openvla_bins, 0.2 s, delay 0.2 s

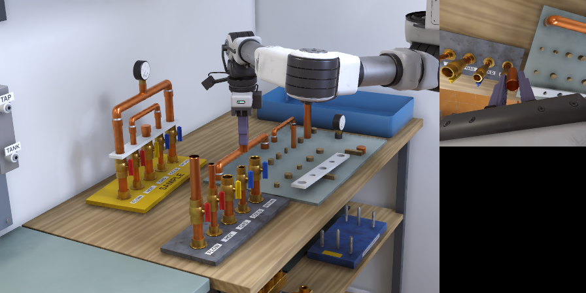R 57 -21 1757, 3 94 35, 9 -35 93, 21. Base. Camera 756, -4 -94 -34

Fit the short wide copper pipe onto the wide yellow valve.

118 132 94 128 128 128 0 128 128 128
